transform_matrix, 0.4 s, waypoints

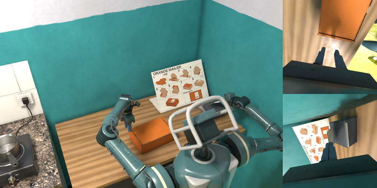R 458 -531 160, 84 -8 -53, -53 4 -85, 0. L 548 114 158, 0 -1 -100, -100 1 0, 30. Base. Camera -547 582 1252, 72 -37 -58, -48 -88 -3
right matrix: -0.086 -0.531 0.843 0.458 -0.996 0.036 -0.079 -0.531 0.011 -0.847 -0.532 0.160; gripper: 0.000
left matrix: -0.011 -1.000 0.002 0.548 -1.000 0.011 -0.012 0.114 0.012 -0.002 -1.000 0.158; gripper: 0.030
base: 0.000 0.000 0.000

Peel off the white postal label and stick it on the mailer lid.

right matrix: -0.087 -0.529 0.844 0.458 -0.996 0.036 -0.080 -0.531 0.012 -0.848 -0.530 0.169
